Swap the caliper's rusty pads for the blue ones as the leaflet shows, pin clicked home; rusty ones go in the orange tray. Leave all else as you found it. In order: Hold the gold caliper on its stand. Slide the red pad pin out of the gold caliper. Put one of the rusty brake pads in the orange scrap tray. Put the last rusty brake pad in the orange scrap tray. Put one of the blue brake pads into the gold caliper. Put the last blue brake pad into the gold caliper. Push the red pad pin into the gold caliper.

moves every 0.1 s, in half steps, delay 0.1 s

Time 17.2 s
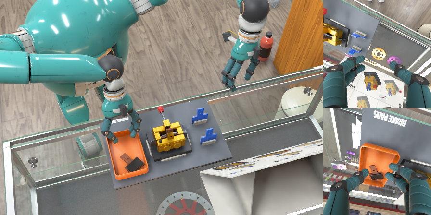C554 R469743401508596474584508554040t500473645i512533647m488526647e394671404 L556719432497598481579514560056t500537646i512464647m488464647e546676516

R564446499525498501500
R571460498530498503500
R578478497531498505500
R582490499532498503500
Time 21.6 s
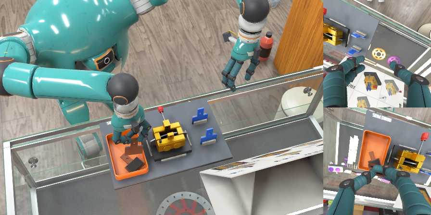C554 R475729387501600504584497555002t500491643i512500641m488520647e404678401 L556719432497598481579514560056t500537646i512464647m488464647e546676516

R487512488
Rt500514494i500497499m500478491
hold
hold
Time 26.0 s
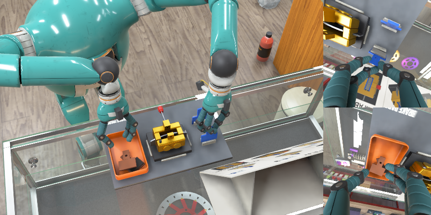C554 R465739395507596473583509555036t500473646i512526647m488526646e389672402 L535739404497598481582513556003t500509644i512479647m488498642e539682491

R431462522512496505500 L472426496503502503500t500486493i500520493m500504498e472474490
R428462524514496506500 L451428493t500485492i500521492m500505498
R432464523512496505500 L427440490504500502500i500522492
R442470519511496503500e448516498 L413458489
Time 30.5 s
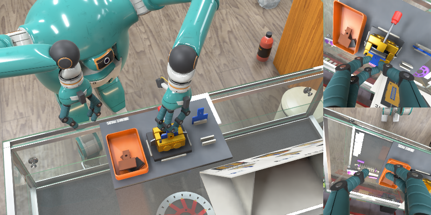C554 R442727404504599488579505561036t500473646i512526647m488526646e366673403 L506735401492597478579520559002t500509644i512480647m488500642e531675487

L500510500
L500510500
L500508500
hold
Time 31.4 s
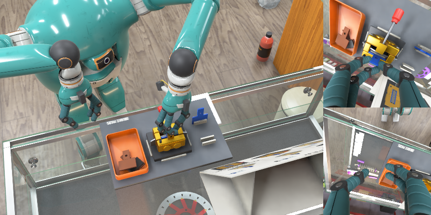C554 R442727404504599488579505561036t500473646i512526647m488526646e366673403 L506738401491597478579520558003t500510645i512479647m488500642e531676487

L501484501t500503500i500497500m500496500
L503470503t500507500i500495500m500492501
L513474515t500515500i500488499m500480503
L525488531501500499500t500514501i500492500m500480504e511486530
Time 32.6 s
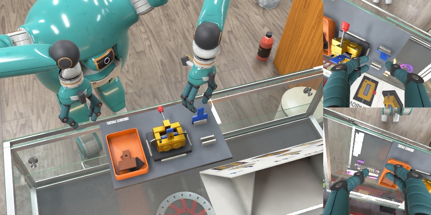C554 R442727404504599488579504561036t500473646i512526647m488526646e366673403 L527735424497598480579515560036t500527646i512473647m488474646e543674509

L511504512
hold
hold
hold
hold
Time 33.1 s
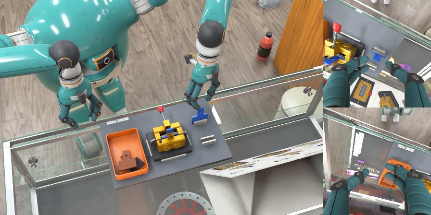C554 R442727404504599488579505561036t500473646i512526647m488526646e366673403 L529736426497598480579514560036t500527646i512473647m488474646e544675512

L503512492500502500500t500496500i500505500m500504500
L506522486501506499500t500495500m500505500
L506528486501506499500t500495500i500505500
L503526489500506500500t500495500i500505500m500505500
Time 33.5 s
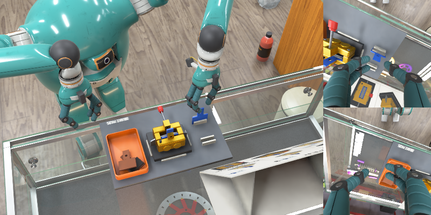C554 R442727404504599488579505561036t500473646i512526647m488526646e366673403 L530739424497598481581513558029t500523646i512477647m488477646e544676510

L502524493t500495500i500505500m500505500
L500518497t500495500i500505500m500505500
L500510500t500495500i500505500m500505500
Lt500495500i500506500m500505500
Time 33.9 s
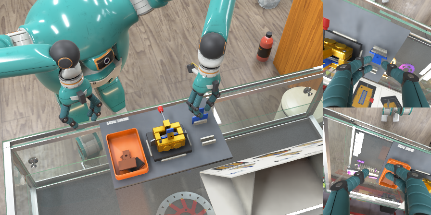C554 R442727404504599488579505561036t500473646i512526647m488526646e366673403 L530744423497598481582514556018t500518646i512482647m488483646e545678508

Lt500495500i500500499m500505500
Lt500500499m500505500
Lt500496498i500506498m500502499
Lt500488495i500514496m500507497
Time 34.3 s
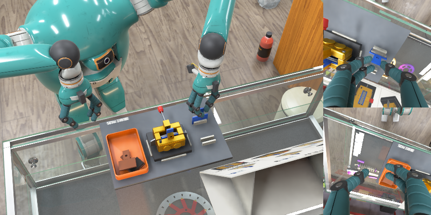C554 R442727404504599488579505561036t500473646i512526647m488526646e366673403 L530744423497598481582513556013t500515645i512481647m488488647e545678508

L500500500t500481491i500519493m500512494
Lt500480490i500519492m500512494
Lt500482491i500521492
Lt500484492i500522491
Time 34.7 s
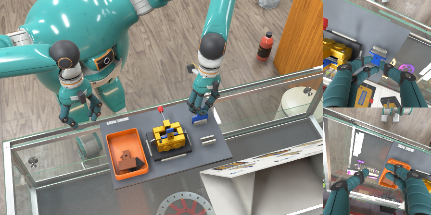C554 R442727404504599488579505561036t500473646i512526647m488526646e366673403 L530744423497598481582514556003t500510644i512482647m488499641e545678508

L500498500t500485493i500523491m500501500
L500486500
L500470500
L500458500499508499500
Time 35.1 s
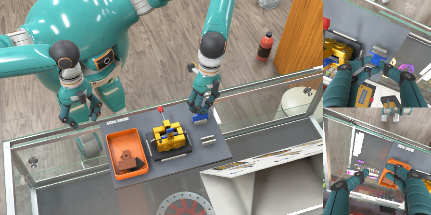C554 R442727404504599488579505561036t500473646i512526647m488526646e366673403 L530741423497598481582514556003t500510644i512481647m488500641e545677509

L499456499499518499500
L496462496500538500500e495494494
L495470494501558499500e495500486
L493474493501568499500e497506481
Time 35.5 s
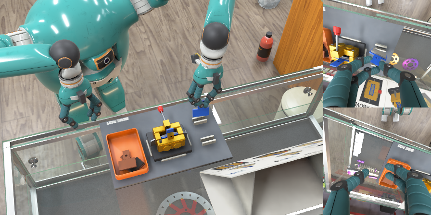C554 R442727404504599488579505561036t500473646i512526647m488526646e366673403 L529733422493598482592513538003t500510644i512481647m488500641e544676509

L493474493501570499500
L492470491499572499500i500524490m500502499
L492474491500570500500
L488476489501570499500
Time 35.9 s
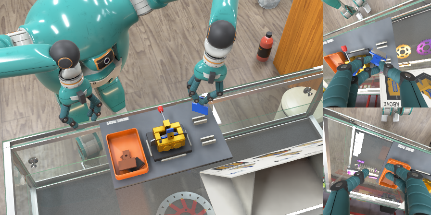C554 R442727404504599488579505561036t500473646i512526647m488526646e366673403 L528728421486598488598512487003t500510644i512482647m488500641e543678504

L484478488500570497500
L478478485499572499500
L478480485501572499500
L478482485501570499500
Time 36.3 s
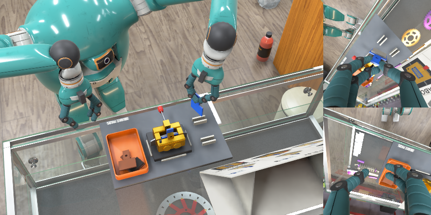C554 R442727404504599488579505561036t500473646i512526647m488526646e366673403 L524723418483598497578512439002t500510644i512482647m488500641e540680495

L477480483499570499500e469498456
L478482485499570499500e466496458
L475482484500572497500
L473486484500572497500
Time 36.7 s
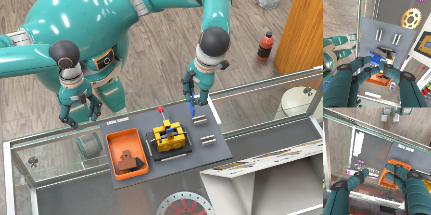C554 R442727404504599488579505561036t500473646i512526647m488526646e366673403 L519719415485599507537512408002t500510644i512482647m488500641e534680486

L470490481501570499500
L469496480501570499500
L466498480500570500500e457496466
L467498481499570499500e456490472
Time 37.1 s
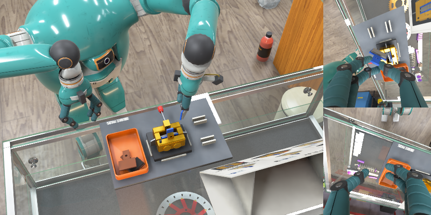C554 R442727404504599488579505561036t500473646i512526647m488526646e366674403 L512717411491599514485513402002t500510644i512482647m488500641e525681476

L466496482499572499500e458494474
L466500482500572497500e459500472
L467498481501568499500e454494479
L471500483500560500500t500486494i500525490e463492485
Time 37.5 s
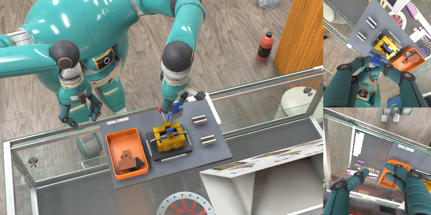C554 R442727404504599488579505561036t500473646i512526647m488526646e366673403 L505717408501599517438514423002t500510644i512482647m488500641e516680470

L475504487500546500500
L485516492499526499500
L492524494500510500500
L497516497
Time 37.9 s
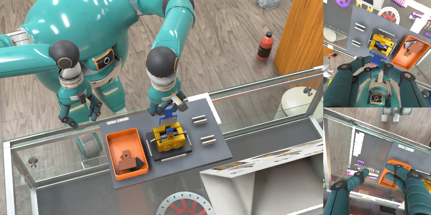C554 R442727404504599488579505561036t500473646i512526647m488526646e366673403 L501719405506599516419514444003t500511645i512482647m488501641e510679468

hold
hold
hold
L500500500
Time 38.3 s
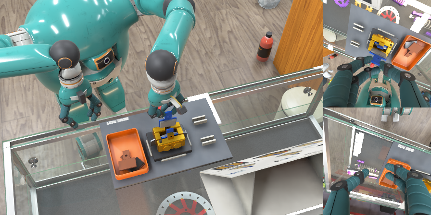C554 R442727404504599488579505561036t500473646i512526647m488526646e366673403 L500721405506598517418514444003t500511645i512482647m488501641e511680467

hold
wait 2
L503502500499500501500
L504506502497500505500
L505508503495498510500
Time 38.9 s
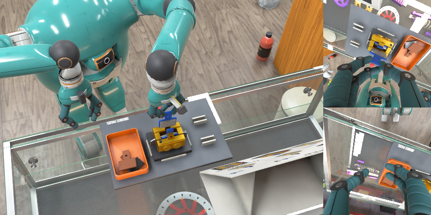C554 R442727404504599488579505561036t500473646i512526647m488526646e366673403 L501721405505599516418514444003t500511645i512482647m488501641e511680468

L507508505495496510500
L508510503494496508500
L505510503494498508500
L505508503495498510500
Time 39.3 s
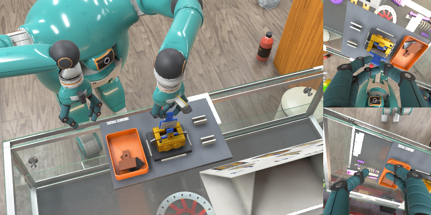C554 R442727404504599488579505561036t500473646i512526647m488526646e366673403 L502723405499599513419506442003t500511645i512482647m488501641e517681471

L505508503498498507500
L501510501
L499512501501500501500
L500512500
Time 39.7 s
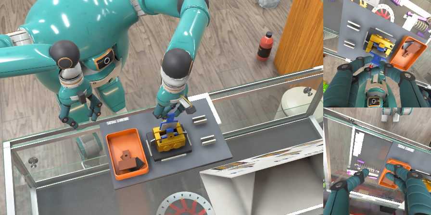C554 R442727404504599488579505561036t500473646i512526647m488526646e366673403 L503725406494599510419501441003t500511645i512482647m488501641e521682472

L500512500503500500500
L500510500
L500510500
L503508500503500500500
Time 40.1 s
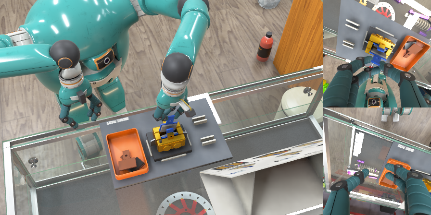C554 R442727404504599488579505561036t500473646i512526647m488526646e366673403 L502728406493599512419502441003t500511645i512482647m488501641e522683472

L507508502505500503500i500525489m500501500
L508506503507502502500
L504508502
L500510500503500497500
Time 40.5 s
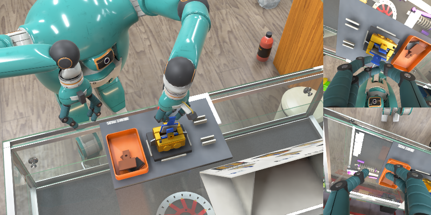C554 R442727404504599488579505561036t500473646i512526647m488526646e366673403 L504729407492598515419503441003t500511645i512482647m488501641e521685471

L499512499504500496500
L496510498505500493500
L493508498502500490500
L492506500502500487500
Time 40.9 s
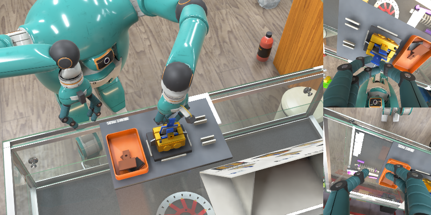C554 R442727404504599488579505561036t500473646i512526647m488526646e366673403 L503732406495598518419507442003t500511645i512482647m488501641e520686469

L490506498502500487500
L492508497503500489500
L492508497503500489500
L493510498
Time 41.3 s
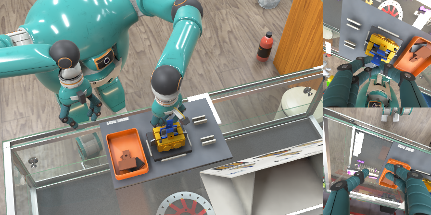C554 R442727404504599488579505561036t500473646i512526647m488526646e366673403 L501733406503598520420515442003t500511645i512482647m488501641e516685467

L497510500500500497500
L500510500
L500510500
L500512500
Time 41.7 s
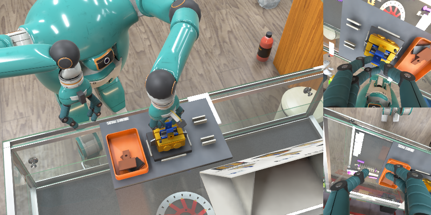C554 R442727404504599488579505561036t500473646i512526647m488526646e366673403 L501735406507598521421518442003t500511645i512482647m488501641e515686466

L500512500
L499512501
hold
L500502500
